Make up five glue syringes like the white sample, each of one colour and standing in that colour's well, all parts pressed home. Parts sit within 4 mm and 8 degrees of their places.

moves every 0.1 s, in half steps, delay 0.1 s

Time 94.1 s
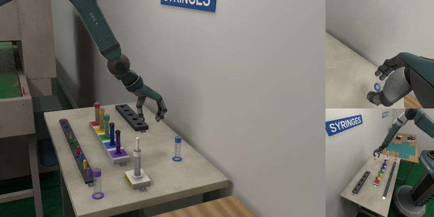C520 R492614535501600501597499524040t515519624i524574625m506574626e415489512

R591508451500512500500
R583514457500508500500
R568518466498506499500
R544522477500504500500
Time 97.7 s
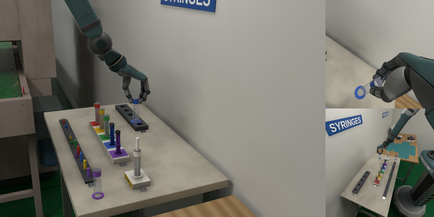C520 R474596534503600501596497526015t515531624i523561626m506560625e401471509

R413500527500490500500
R427504523499490502500
R447508518499492502500
R468510511
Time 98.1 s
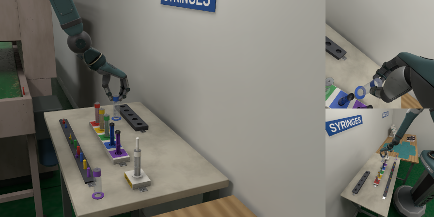C520 R457596538503600502594497533015t515531624i523561626m506560625e393466511

R486508506
hold
hold
R499500502500500500500
R499502502t504532486i497481492m499483491
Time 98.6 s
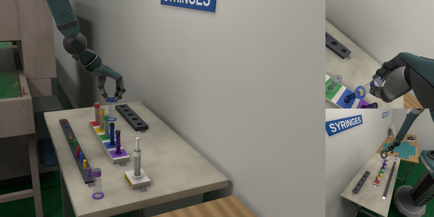C520 R454597539503600502594497534015t515531624i523561626m506560625e393466512

R498508501500498500500t505534484i497480491m499481490
R498514501499498498500t505535484
R500518500
R500518500i496482492m495480489
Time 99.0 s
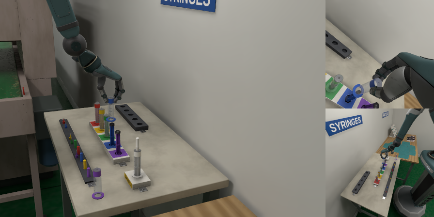C520 R453599540503600502593496535015t515530624i525559625m510560626e394467512

R500522500i496482493
R498532499
R500552500t508535484i495480492m504487494
R502562501t505533485i493477490m505489495
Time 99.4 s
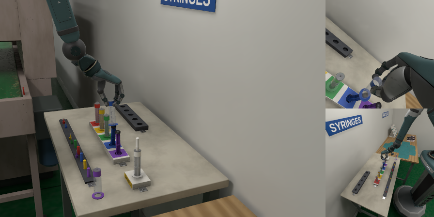C520 R453603539504600502593496536010t515533623i527562626m501555623e397469514

R497566503t502532485i492474488
R496562505t498531485i494471487m500497500
R499548504500500500500t498527489i496469488m500504505
R499534502t503520492i490474490m500500501
